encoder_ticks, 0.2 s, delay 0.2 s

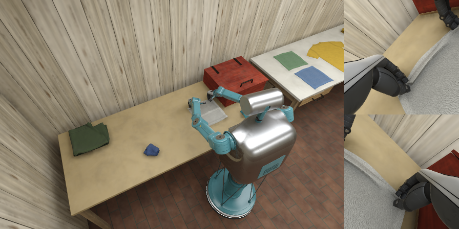R joints 63 3 -50 39 21 -51 35, 683 -117 817, 0 0 -100, 100 -1 0, 7, tips 15 36 125, 21 58 126, 4 58 125. L joints 65 0 -55 35 27 -47 29, 681 82 818, 1 0 -100, -99 11 -1, 4, tips 15 -35 125, 21 -54 126, 4 -53 126. Torso joints 317. Base. Camera -389 737 2299, 57 -24 -78, -44 -90 -4
2765,2086,1479,2493,2292,1463,2441,7,15,36,125,21,58,126,4,58,125,2788,2053,1427,2451,2357,1508,2383,4,15,-35,125,21,-54,126,4,-53,126,317,0,0,2048

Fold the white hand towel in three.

2750,2097,1477,2523,2286,1449,2451,0,15,46,124,21,50,125,4,49,125,2774,2068,1424,2486,2350,1493,2396,0,16,-53,120,20,-43,122,4,-46,124,317,0,0,2048
